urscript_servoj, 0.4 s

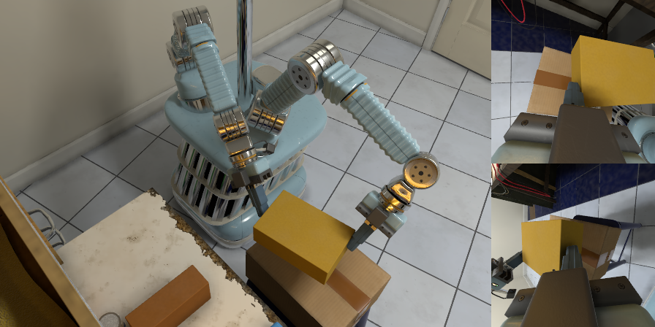R joints -70 56 -6 72 11 24 40, 330 458 705, 18 71 -68, 36 -69 -63, 0. L joints 33 9 -57 87 47 79 -97, 247 665 714, 62 -11 -77, 3 -99 16, 0. Torso joints 241. Camera 743 838 1562, -43 -47 -77, -73 68 0
servoj([-1.2239, 0.9798, -0.1037, 1.2556, 0.1973, 0.4164, 0.6955]) # right
rq_move(255) # right
servoj([0.5816, 0.1511, -0.9937, 1.5211, 0.8187, 1.3791, -1.6993]) # left
rq_move(255) # left
set_torso([0.241])

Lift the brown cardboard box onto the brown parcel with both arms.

servoj([-1.2697, 1.1454, -0.0978, 1.1618, 0.2081, 0.3275, 0.7256]) # right
rq_move(254) # right
servoj([0.8078, 0.3721, -0.9611, 1.4450, 1.0057, 1.4677, -1.8788]) # left
